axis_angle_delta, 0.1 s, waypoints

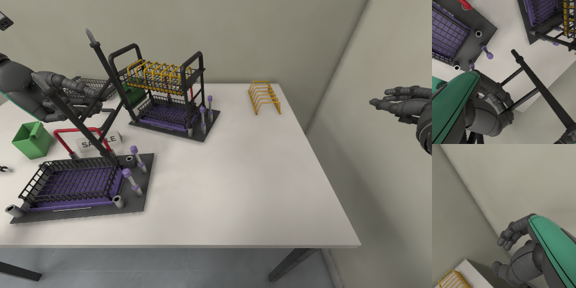R 539 -389 264, 89 28 -36, 36 -91 19, 25, tips 15 27 124, 23 67 125, 6 67 125, -10 40 66, -22 39 59. L 482 237 300, -6 -99 -9, -21 -7 98, 3, tips 16 -37 123, 24 -55 126, 6 -55 125, -10 -40 59, -21 -38 54. Base. Head 0 34. Camera 167 0 487, 71 0 -71, 0 -100 0

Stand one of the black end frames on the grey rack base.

right position: 0.0 0.0 -0.1; rotation: -0.94 0.34 0.01 0.4; gripper: 2.5; thumb: 0.0 0.0 0.0; index: 0.0 -0.1 0.0; middle: 0.0 0.0 0.0; ring: 0.0 0.0 0.0; little: 0.1 0.0 -0.1
left position: -1.0 3.2 -8.6; rotation: 0.09 0.72 0.69 13.3; gripper: 0.0; thumb: 0.1 -1.2 -0.4; index: -0.1 0.5 -0.2; middle: 0.0 0.5 -0.3; ring: 0.0 0.0 0.0; little: 0.0 -0.2 0.0
base: 0.0 0.0 0.0
head: -0.7 0.0
